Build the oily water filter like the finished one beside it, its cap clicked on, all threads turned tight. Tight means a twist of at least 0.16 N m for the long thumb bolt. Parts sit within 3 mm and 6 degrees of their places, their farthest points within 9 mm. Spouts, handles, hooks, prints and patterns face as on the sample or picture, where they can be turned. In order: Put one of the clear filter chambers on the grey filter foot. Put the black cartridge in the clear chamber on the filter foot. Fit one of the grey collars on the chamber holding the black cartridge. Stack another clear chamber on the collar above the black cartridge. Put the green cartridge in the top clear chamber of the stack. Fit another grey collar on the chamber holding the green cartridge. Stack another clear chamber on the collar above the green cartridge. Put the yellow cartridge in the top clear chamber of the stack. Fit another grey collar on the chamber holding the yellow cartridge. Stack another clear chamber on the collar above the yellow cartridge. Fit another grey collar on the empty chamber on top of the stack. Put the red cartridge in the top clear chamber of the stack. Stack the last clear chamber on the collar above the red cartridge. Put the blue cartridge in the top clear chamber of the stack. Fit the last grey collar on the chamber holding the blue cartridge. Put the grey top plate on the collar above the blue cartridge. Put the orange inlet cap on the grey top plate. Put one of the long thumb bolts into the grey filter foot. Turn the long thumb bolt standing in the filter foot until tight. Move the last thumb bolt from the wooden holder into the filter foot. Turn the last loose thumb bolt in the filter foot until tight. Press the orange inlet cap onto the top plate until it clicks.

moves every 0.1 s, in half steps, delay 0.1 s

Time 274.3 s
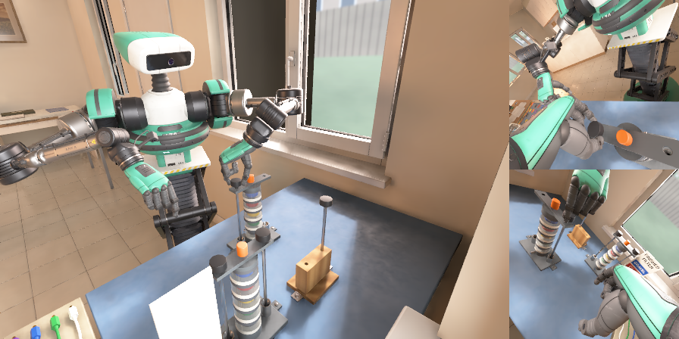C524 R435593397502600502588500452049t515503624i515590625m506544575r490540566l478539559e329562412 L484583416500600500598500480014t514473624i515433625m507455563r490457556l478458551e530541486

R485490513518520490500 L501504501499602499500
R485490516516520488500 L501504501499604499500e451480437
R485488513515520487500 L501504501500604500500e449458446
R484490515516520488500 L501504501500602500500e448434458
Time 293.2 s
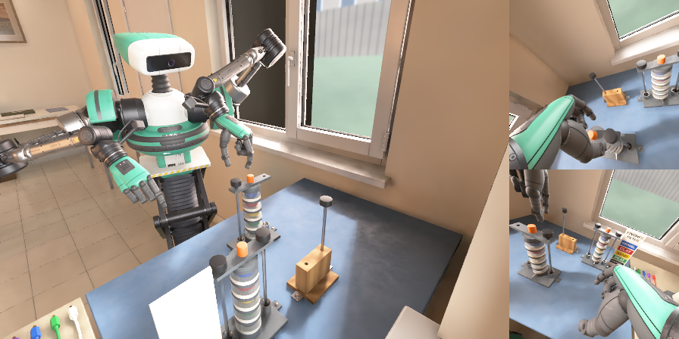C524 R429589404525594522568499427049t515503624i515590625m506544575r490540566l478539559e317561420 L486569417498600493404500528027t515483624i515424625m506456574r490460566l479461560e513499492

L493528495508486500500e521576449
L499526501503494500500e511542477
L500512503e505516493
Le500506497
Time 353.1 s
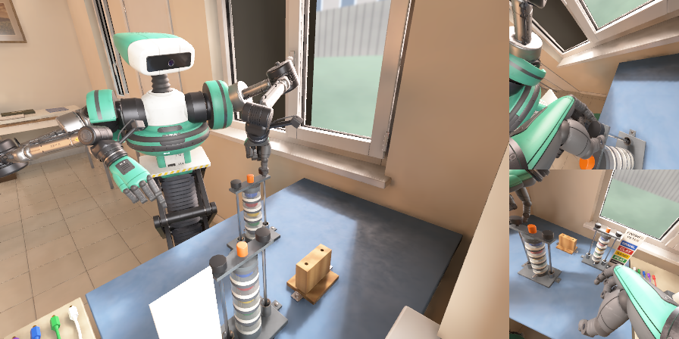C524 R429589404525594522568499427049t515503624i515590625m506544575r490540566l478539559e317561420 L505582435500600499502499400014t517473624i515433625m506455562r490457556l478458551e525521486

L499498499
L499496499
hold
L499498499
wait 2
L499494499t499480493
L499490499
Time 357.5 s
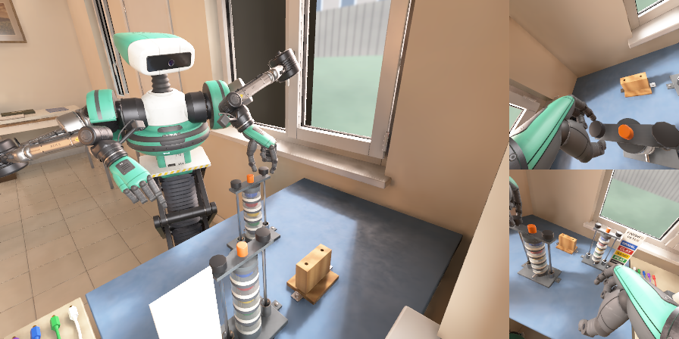C524 R429589404525594522568500427049t515503624i515590625m506544575r490540566l478539559e317560420 L505582435499600499401499516025t515481624i515425626m506457574r490460566l479461560e527510506

L500500503503450500500
L500500503501480501500
hold
hold
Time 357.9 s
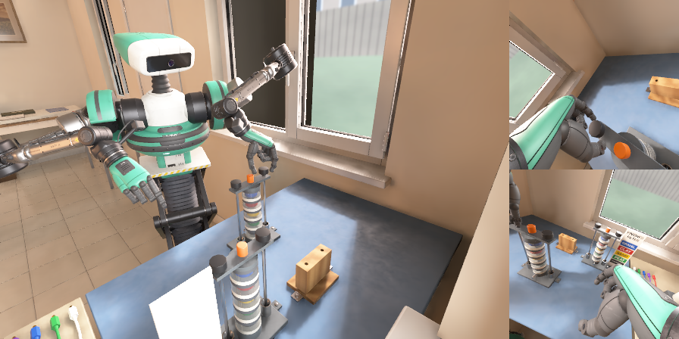C524 R429589403525594523568500427049t515503624i515590625m506544575r490540566l478539559e317561420 L505582435500600500403500475025t515481624i515425626m506457574r490460566l479461560e523508496

hold
hold
hold
L501500499t500498500i500504499
L501500499500502500500t500493500i500509499
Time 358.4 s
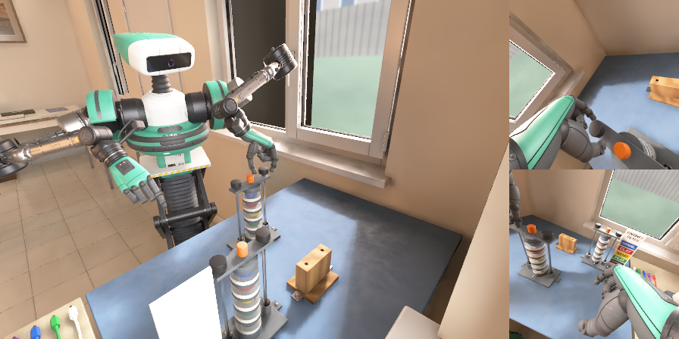C524 R429589404525594523568500427049t515503624i515590625m506544575r490540566l478539559e317561420 L505582435500600500403500475025t515481624i515425626m506457574r490460566l479461560e523508496

L501500499t500488500i500512500
L500498500500506500500t500498500i500503500
L500498500500530500500t500497499i501504499m500500499r500500499l500500499
L500500500500558500500t501490497i502511496m500500497r500500497l500500497
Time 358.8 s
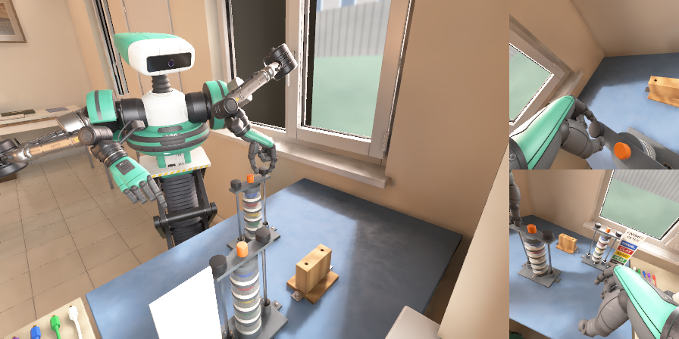C524 R429589404525594523568500427049t515503624i515590625m506544575r490540566l478539559e317561420 L505582435500600500402500479016t515475625i515431626m506457574r490460566l479461560e523508496

L500500503499588501500t502482495i503519494l501500497
L500498503499608501500m500500497r500500497l501499497e547550603
L500496503497616500500t501480494i503520494m500500497r500500497l501499497
L499496501497618500500m500500497
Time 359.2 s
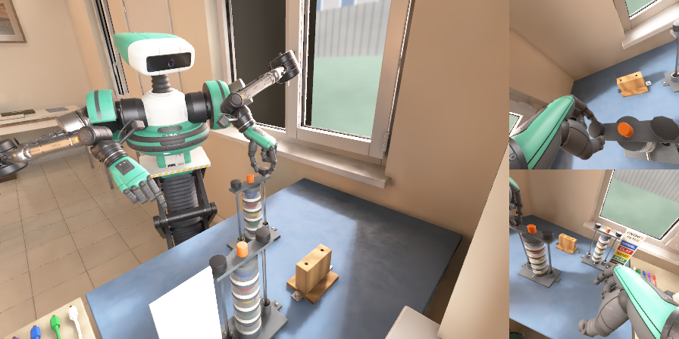C524 R429589404525594523568500427049t515503624i515590625m506544575r490540566l478539559e317561420 L505583435499600501410499543014t516474624i516433625m506457570r490460563l479461556e529513510

L499496501497614500500m500500497r500500497l500500498
L500494500497610500500m500500497r500500497l500500498
L500494500497606500500
L501496501497604500500m500500497r500499497l500499498
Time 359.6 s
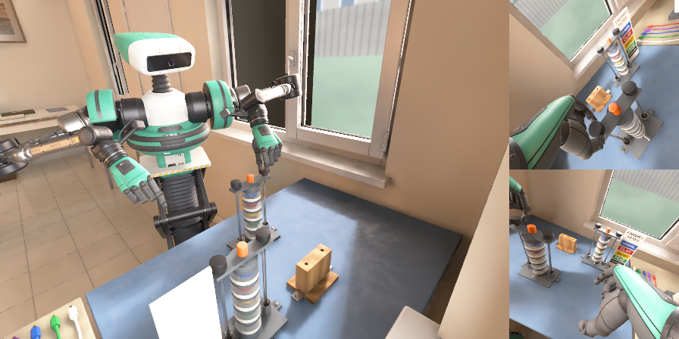C524 R429589404525594523568500427049t515503624i515590625m506544575r490540566l478539559e317560420 L505583435500600501459499591014t516473624i516432625m507457567r490460560l479460554e535534533

L503496500499604501500
L503496500499604501500
L503496500499604501500m500499498r500499499l500499499e504470475
L503496500500604500500
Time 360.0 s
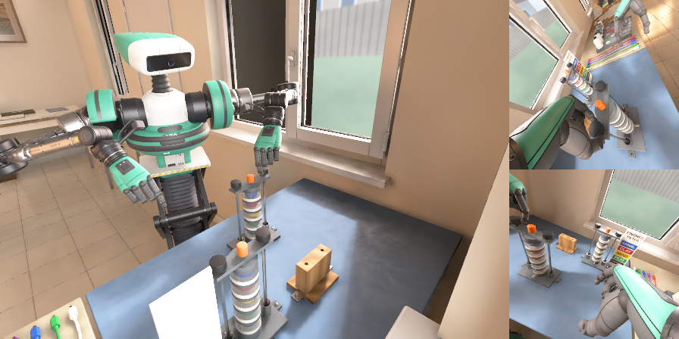C524 R429589404525594522568499427049t515503624i515590625m506544575r490540566l478539559e317560420 L505583435500600500541500591013t516473624i516432625m507456564r490459557l478459552e535541538

L501498499501606501500
L501498499501612501500t500482495m500499500r499498499e500440411
L501498499501618501500
L501498499501620501500
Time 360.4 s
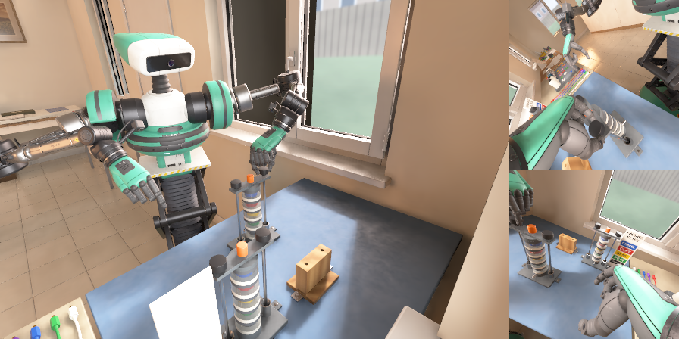C524 R429589404525594522568499427049t515503624i515590625m506544575r490540566l478539559e317561420 L505583435501600500593499536014t516472624i516432625m507455563r490458556l478458551e535530525

L500500500501620501500
L500500500501620501500
L500500500503620500500
L499500499503620500500
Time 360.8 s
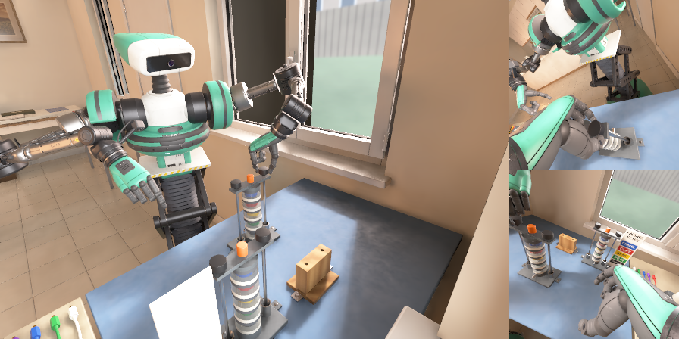C524 R429589404525594522568499427049t515503624i515590625m506544575r490540566l478539559e317561420 L505583435500600499589500454014t515472624i515432625m507455563r490457556l478458551e532523503

L497500500501618499500
L499500501500602500500
L499500501500578500500t501487496i502516495
L500500500503544500500t500495499i500505499
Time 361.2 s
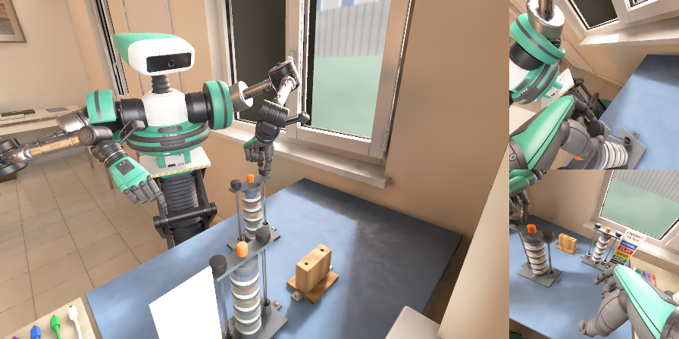C524 R429589403525594523568500427049t515503624i515590625m506544575r490540566l478539559e317561420 L505582435500600499532499405014t515473624i515432625m507455563r490457556l478458551e526521489

L500500500501516499500t500500499i500499500
Lt500501500i501498500
L500500500500494500500t500501500i501498500
L499500501500470500500t499502500i500498500
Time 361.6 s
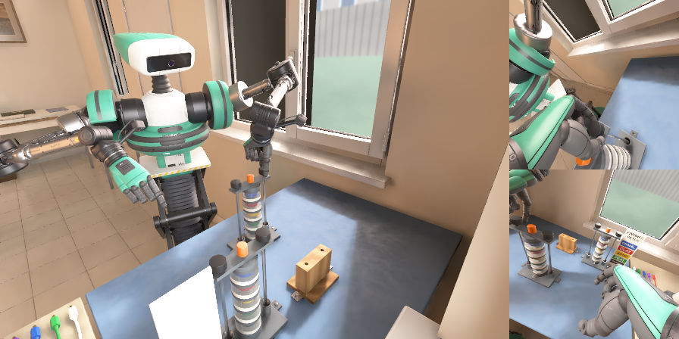C524 R429589404525594523568500427049t515503624i515590625m506544575r490540566l478539559e317561420 L505582434500600500520500402017t516475624i516430625m507455563r490457556l478458551e525520487

L499500501500442500500t500505500i500496500m500501502r500501501l500501501
L501500501500416500500m500501505r500501502
L503498500500396500500t500504500i500498500m500502507r500502506l501502505
L501498501500386500500m500501507r500501504l501501504
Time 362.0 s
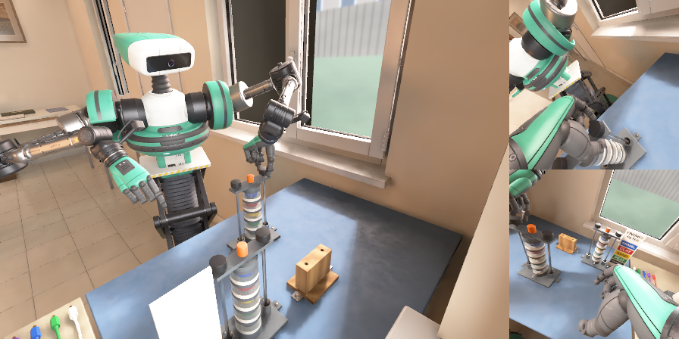C524 R429589403525594523568500427049t515503624i515590625m506544575r490540566l478539559e317561420 L505583434500600500561500421023t515479624i516426625m507456566r490458557l478459552e527521490

L501496501500384500500m500500506r500501507l501502504
L501498501500386500500l501501503
L500496500499386501500r500501503
L500498500499386501500m500500501r500500502l500500502
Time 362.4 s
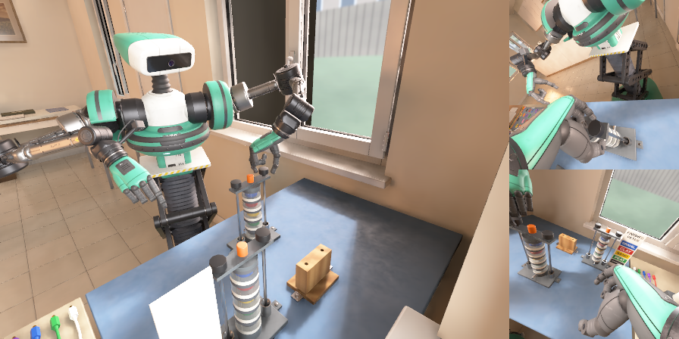C524 R429589404525594523568500427049t515503624i515590625m506544575r490540566l478539559e317561420 L505583435501600501600499490024t515480624i516426625m507456573r490460565l479461557e533524506

L499496501499386501500
L500496503499388499500l500500501
L499496501499390499500
L497498500499394501500
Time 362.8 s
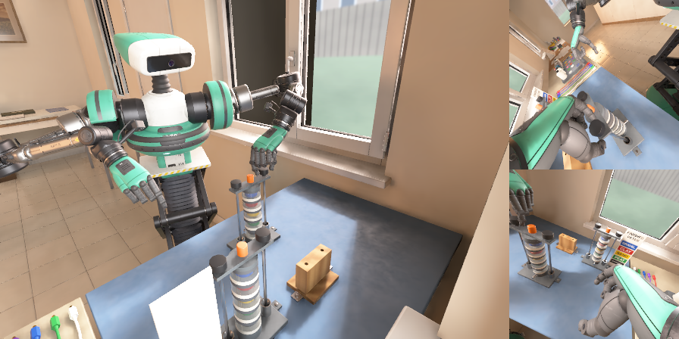C524 R429589404525594523568500427049t515503624i515590625m506544575r490540566l478539559e317561420 L505583435501600500576499565024t515480624i516426625m507456574r490460566l478462559e535531528

L497498500499396501500l500499501
L497498500500396500500
L499498501500396500500
L500500500501394499500e504466478
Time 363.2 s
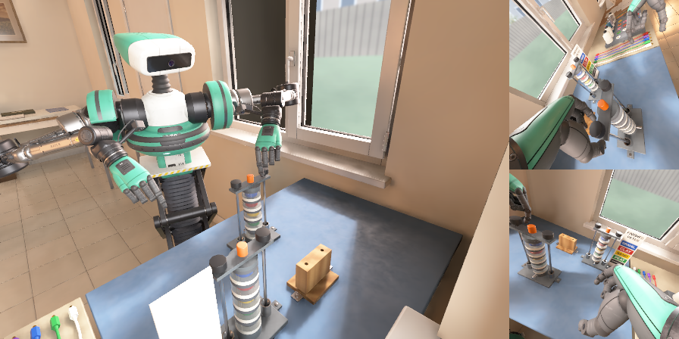C524 R429589404525594523568500427049t515503624i515590625m506544575r490540566l478539559e317561420 L505583435500600500511500599024t515480624i516426625m507456574r490459566l478461560e535542538

L500502500503392500500
L499502499503390500500
L500500497501388499500
L500502497501386499500
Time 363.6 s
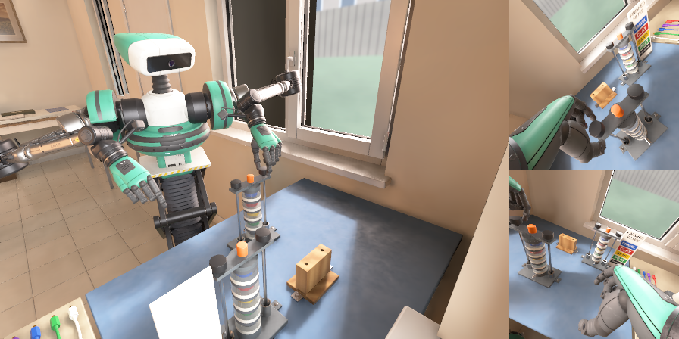C524 R429589404525594522568500427049t515503624i515590625m506544575r490540566l478539559e317561420 L505583435499600500438500579024t515480624i516426625m507456574r490459566l478461560e535530530

L500502500501384499500e457408375
L500500500503392500500
L500500500503408500500
L500502500503436500500
